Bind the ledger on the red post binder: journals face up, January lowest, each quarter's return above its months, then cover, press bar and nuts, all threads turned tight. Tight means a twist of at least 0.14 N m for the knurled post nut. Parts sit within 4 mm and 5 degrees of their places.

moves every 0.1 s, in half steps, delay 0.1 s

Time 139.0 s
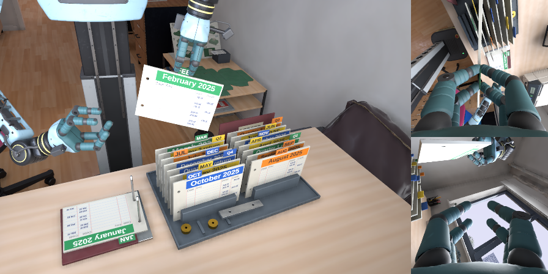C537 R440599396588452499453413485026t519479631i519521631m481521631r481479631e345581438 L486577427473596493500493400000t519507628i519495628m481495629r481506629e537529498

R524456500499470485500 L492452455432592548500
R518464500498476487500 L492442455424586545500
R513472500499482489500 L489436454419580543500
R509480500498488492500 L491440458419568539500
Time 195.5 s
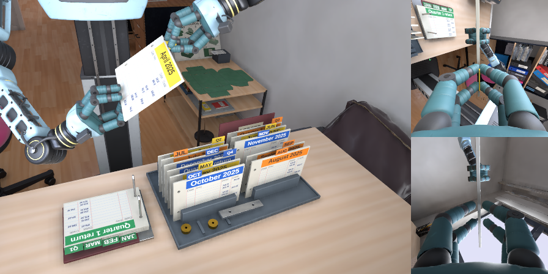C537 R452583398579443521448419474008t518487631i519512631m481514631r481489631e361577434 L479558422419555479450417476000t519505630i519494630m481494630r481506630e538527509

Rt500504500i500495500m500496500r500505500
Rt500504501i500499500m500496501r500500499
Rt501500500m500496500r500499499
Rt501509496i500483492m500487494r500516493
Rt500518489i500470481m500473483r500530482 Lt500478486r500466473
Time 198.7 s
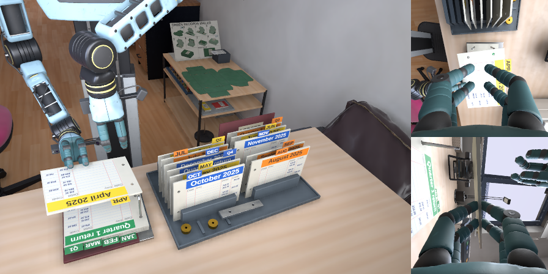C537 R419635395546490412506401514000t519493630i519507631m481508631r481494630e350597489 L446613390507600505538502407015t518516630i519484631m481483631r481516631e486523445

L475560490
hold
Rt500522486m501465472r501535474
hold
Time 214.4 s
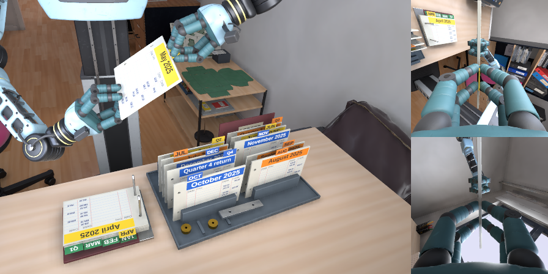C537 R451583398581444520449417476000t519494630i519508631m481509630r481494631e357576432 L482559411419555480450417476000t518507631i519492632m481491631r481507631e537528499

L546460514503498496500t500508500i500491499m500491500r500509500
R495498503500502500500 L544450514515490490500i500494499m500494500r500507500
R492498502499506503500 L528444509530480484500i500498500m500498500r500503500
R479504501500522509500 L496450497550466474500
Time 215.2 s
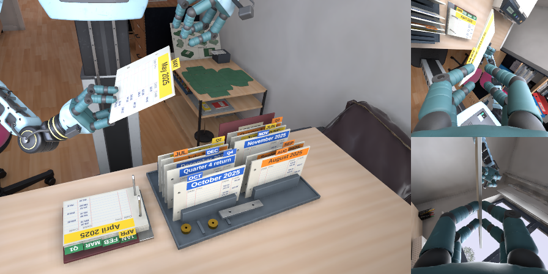C537 R447585397587451503452414486000t519494630i519508631m481509631r481494631e344579436 L486549411435575485448442437016t518516631i519484631m481484631r481516631e535521493

R426622506500592538500 L391602448562408444500
R426650506501594539500 L390640446553404444500
R427668504501596539500 L389672444543402442500
R427670504501598539500i500463472m500465473 L389706444534404442500e337518347
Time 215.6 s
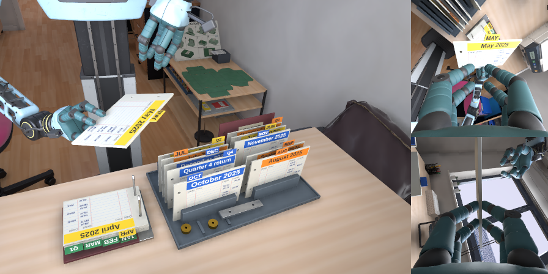C537 R436603397585468459468406507000t519494630i519508631m481509631r481494631e331588457 L469564402467594494478486404016t518516631i519484631m481484631r481516631e524512473

R427658504501596539500 L390728446524410442500
R435632507502588537500 L395732450513428452500
R446604508504574531500 L404716457503448465500
R465568510504552522500 L426668471500470480500
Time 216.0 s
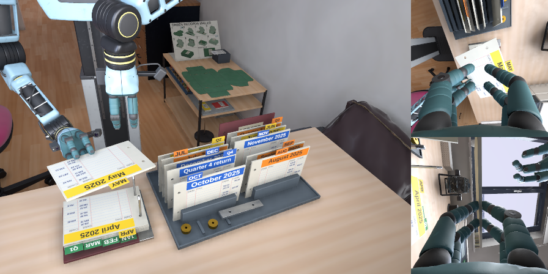C537 R424629395558483421495402518000t519494630i519508631m481509630r481494631e343597481 L453599392500600504526504404015t518516631i519484631m481484631r481516631e496519449

R482540509503532512500 L448616483
R494518505503518505500 L472564493
hold
L496512502
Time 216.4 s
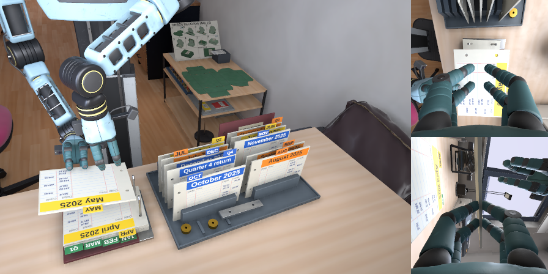C537 R419638396540489409509402516000t519494630i519508631m481509630r481494631e353597489 L443622388508600505539501408015t518516631i519484631m481484631r481516631e477535444

L499504503
hold
Rt500523486
hold
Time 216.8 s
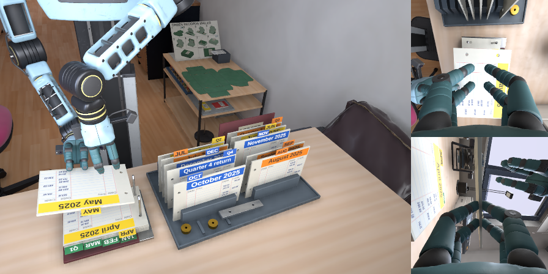C537 R419638395538490408509402515000t519494630i519508631m481509630r481494631e354597489 L443623387508600504539501408015t518516631i519484631m481484631r481516631e476536444

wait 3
R503498501 L504498503
L505498502
hold
hold
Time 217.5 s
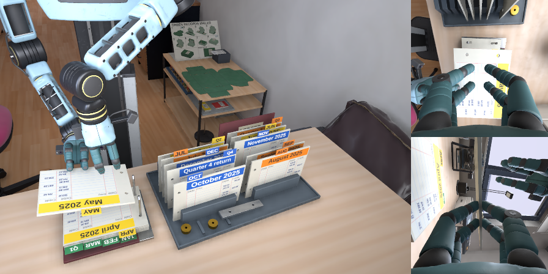C537 R419638395538490408509402515000t519494630i519508631m481509630r481494631e354597489 L443623387508600504539501408015t518516631i519484631m481484631r481516631e476536444

hold
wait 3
R507500506
R516502510
R529506515500500500500
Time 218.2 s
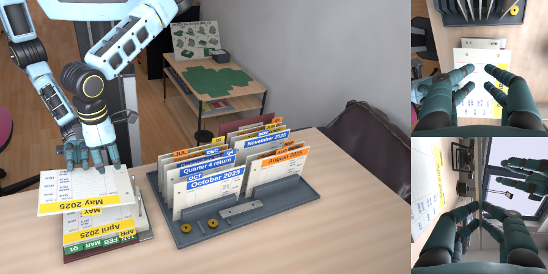C537 R419638396538490408509402515000t519494630i519508631m481509630r481494631e354597489 L443623387508600504539501408015t518516631i519484631m481484631r481516631e476536444

R535508519503500501500
R533508518
R524508513
R512514507
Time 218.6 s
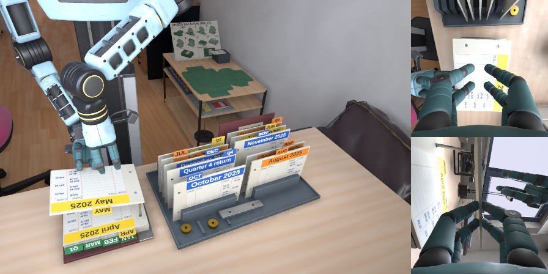C537 R425640398538491408510401514000t519494630i519508631m481509630r481494631e358597489 L443623387508600504539501408015t518516631i519484631m481484631r481516631e476536444

R504520505
R502522504m500464472r500536473
R501522502
R501516502
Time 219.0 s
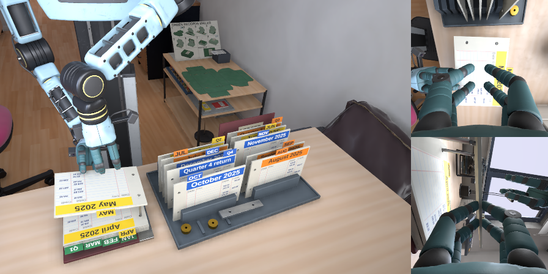C537 R426643399538491408510401513000t519494630i519508631m481509630r481494631e361597487 L443623387508600504539501408015t518516631i519484631m481484631r481516631e476536444

hold
R499504503
hold
hold
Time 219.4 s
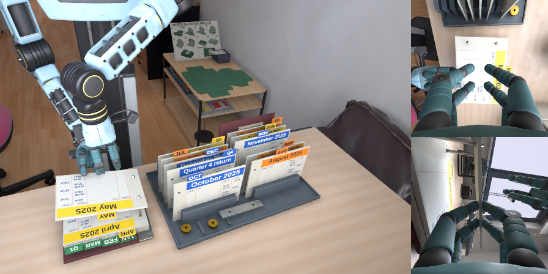C537 R426645398538491408510401513000t519494630i519508631m481509630r481494631e362597485 L443623387508600504539501408015t518516631i519484631m481484631r481516631e476536444

hold
R501502502500500500500 L502472504
R501506502502500499500 L505448506
R501516502504500500500 L524442518
R502524504505500502500 L550454531498500501500
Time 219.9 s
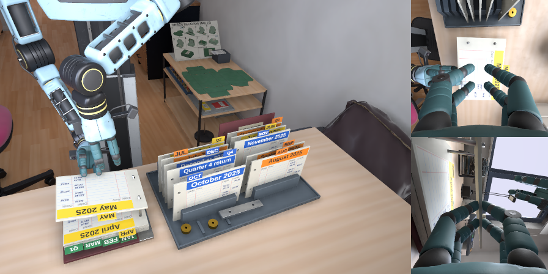C537 R426646398538492408510401513000t519494630i519508631m481509630r481494631e362597485 L444619388508600504539500408015t518516631i519484631m481484631r481516631e478533444

R502532504506500504500 L592474554
R502536504508500503500t500522487m500464471 L625488573499498503500
R502538504508500503500 L650496588500498504500e641452564
R504536503508500503500 L662498598500498504500e648472585
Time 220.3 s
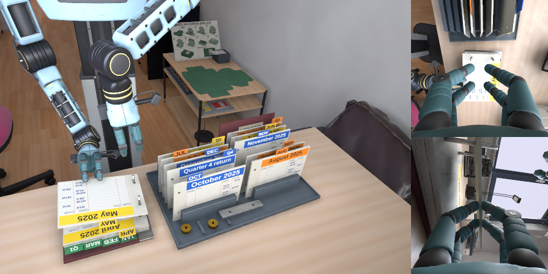C537 R426651398538496408511401509000t519494630i519508631m481509630r481494631e364597483 L459614396507600502539499408015t518516631i519484631m481484631r481516631e493525447

R502530504506500504500 L666498603500498504500e650494606
R504522503505500502500 L669498604e644512627
R502514504 L670500603499498503500e628526641
R501508502503500501500 L672500602501498502500e609526652
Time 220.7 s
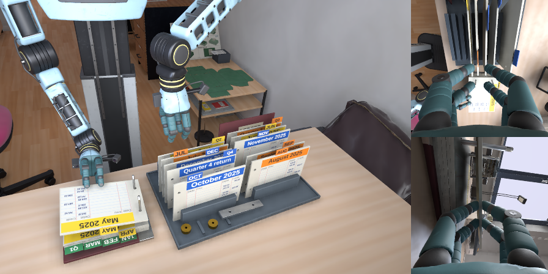C537 R426656398537500407512401505000t519494630i519508631m481509630r481494631e367597480 L486614411505600501540499408015t518516631i519484631m481484631r481516631e518521464

L670502603501498502500e590534657
R501500502 L670502601501498502500e568534658
L672502602501498502500e547528655
L672502602499498503500e531522645
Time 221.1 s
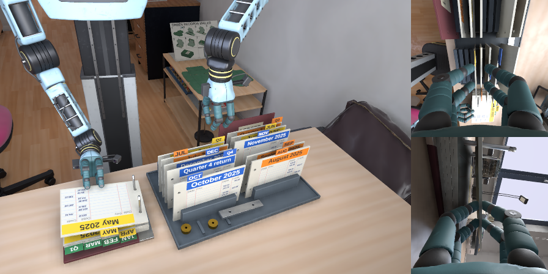C537 R426657398537501407512401504000t519494630i519508631m481508630r481494631e368596478 L513614427502600501541500409015t518516631i519484631m481484631r481516631e534526489

L672504602
L667508600
L649520591500498500500
L625532578500498500500
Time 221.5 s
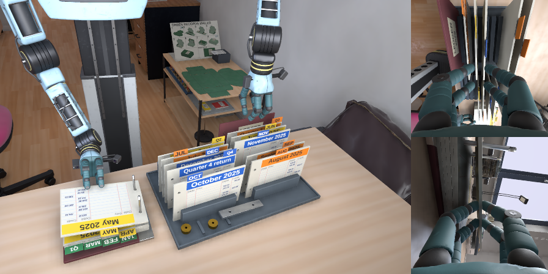C537 R426657398537501407512401504000t519494630i519508631m481509630r481494631e368596478 L541615443500600500542500409015t518516631i519484631m481484631r481516631e538530512

L586540555
L552542535
L524532518
L511520508
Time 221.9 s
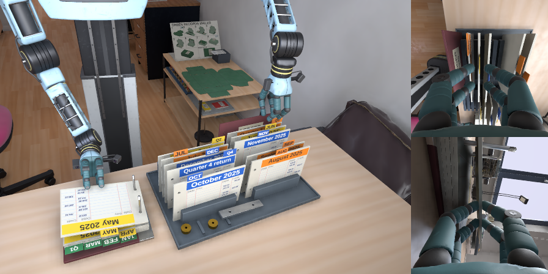C537 R426657398537501407512401504000t519494630i519508631m481508630r481494631e368596478 L554621451500600500543500410015t518516631i519484631m481484631r481516631e538531518

hold
L499502503500500500500
L499500503
hold
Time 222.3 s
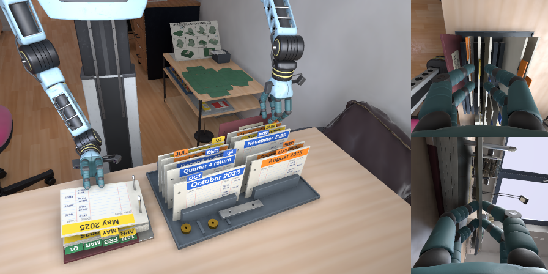C537 R426657398537501407512401504000t519494630i519508631m481508630r481494631e368596478 L555623452500600500543500410015t518516631i519484631m481484631r481516631e538532517

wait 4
L496498502
hold
L496498500
hold
L496498502
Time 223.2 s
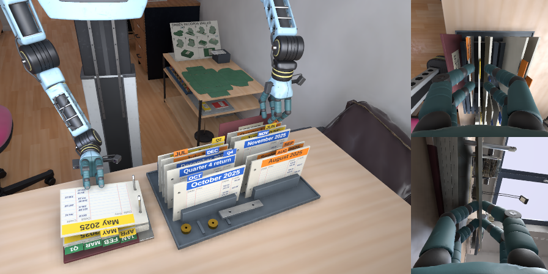C537 R426657398537501407512401504000t519494630i519508631m481508630r481494631e368596478 L555623452500600500543500410015t518516631i519484631m481484631r481516631e538532517

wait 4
Rt500521488i500462471m500464470
hold
hold
R498498501500500500500
hold
hold
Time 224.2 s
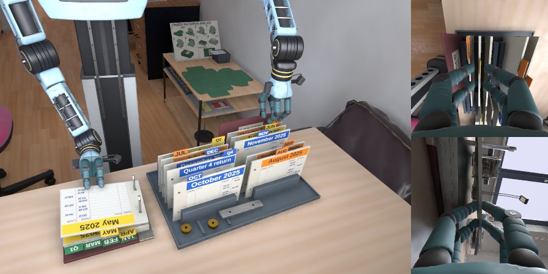C537 R426657398537501407512401504000t519494630i519508631m481508630r481494631e368596478 L555623452500600500543500410015t518516631i519484631m481484631r481516631e538532517

L498498501
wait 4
Rt500515492i500471482m500472481r500527483 L499508503t500496500i500504500m500504500r500496500
Rt500505498i500491496m500491496r500508496 L501518502
R497500504t500499500i500501500m500501500r500499500 L501534502t500500501i500502500m500501500r500499500
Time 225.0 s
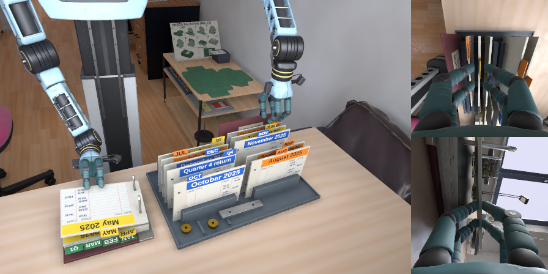C537 R426657398537501407512401504000t519494630i519508631m481509630r481494631e368596479 L555623452500600500543500410014t518515631i519485631m481485631r481515631e538532517

R493500503t500497500i500503500m500503500r500497500 L500544500t500495498i500510496m500510496r500491496
R475500508498500501500t500495500i500505500m500505500r500494500 L498540501t501500500i500501500m500501500r500499500
R454498511t500492500i500506499m500508500r500491499 L498526501t500494498i500509497m500508497r500492497
R438498514m500504500r500492499 L496512502t500492497i500513495m500512495r500488495
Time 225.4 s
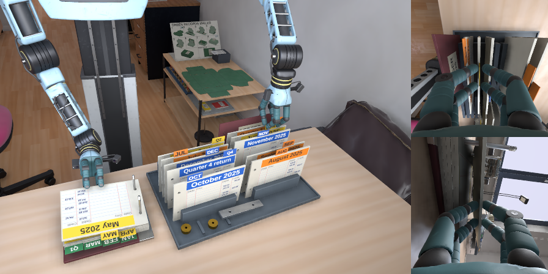C537 R425657399537501407513401504005t519491630i519512632m481512631r481489632e367596479 L556630452500600500543500410003t519511630i519491630m481491629r481509629e538533513

R433496516i500503500r500494499 Lt500490496i500516493m500515493r500485493
R446498512i500501500 L496500502t500503502i500494502m500495502r500504502
R464498508t500500501r500501500 Lt500504502i500492502m500493503r500506502
Rr500502500 Lt500505503i500491503m500492504r500506503
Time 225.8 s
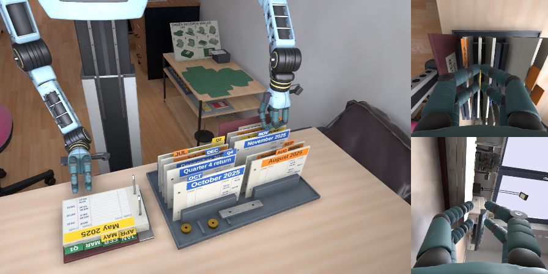C537 R415657401537501407513401504016t519484630i519517631m481516631r481481631e359597484 L555631452500600500543500410000t519508629i519494629m481494629r481508629e538533512

R492500502 Lt500502501i500495501m500496502r500505502
Rr500502500 Li500499500m500499500r500501501
Lt500499499i500501500m500501499r500499500
hold
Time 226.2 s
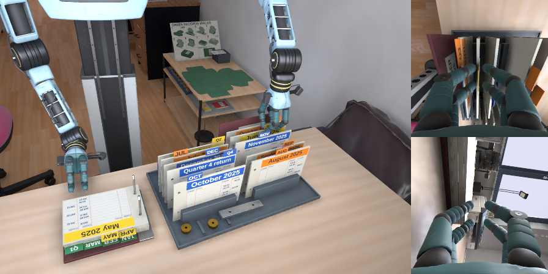C537 R413657401537501407513401504016t519484631i519517631m481516631r481483631e357597485 L556632452500600500543500410009t519512632i519487631m481487632r481513632e538533512

Li500501500
Li500501500
hold
R496500500
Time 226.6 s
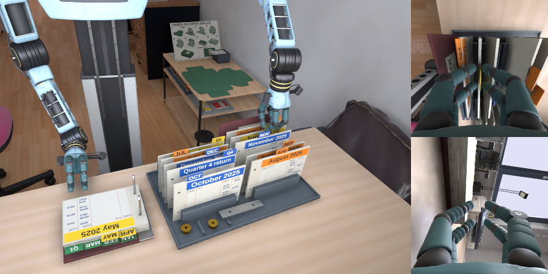C537 R413657401537501407513401504016t519484631i519517631m481516631r481484631e357597485 L556632452500600500543500410007t519512631i519488631m481488631r481512632e538533512

hold
hold
hold
hold
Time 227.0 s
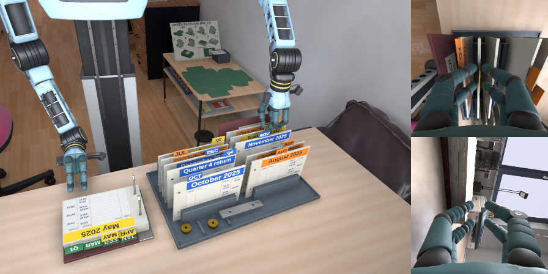C537 R413657401537501407513401504016t519484631i519517631m481516631r481484631e357597485 L556632452500600500543500410007t519512631i519488631m481488631r481512632e538533512

R498480501t500495500i500505500m500505500r500495500 Lt500495500i500505500m500505500r500494500
R498460501499498498500
R500440500499494498500i500504500 Li500506500m500505500r500494500
R503430501500492496500 Lt500498500i500505500m500505500r500495500
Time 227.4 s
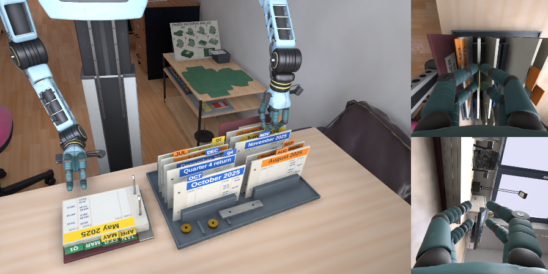C537 R413654401538501407513401504024t519480631i519520631m481520631r481480631e355597487 L556632451500600500543500410000t519508631i519491631m481491631r481508632e538533512

R507438501498486492500 Lt500491495i500515492m500514493r500485492
R513450498498480490500 Lt500482489i500528481m500527482r500472481
R516456497498474486500 L498494501t500475483i500536471m500536471r500463470
R520454495497470484500 L498486501t500476485i500535473m500535473
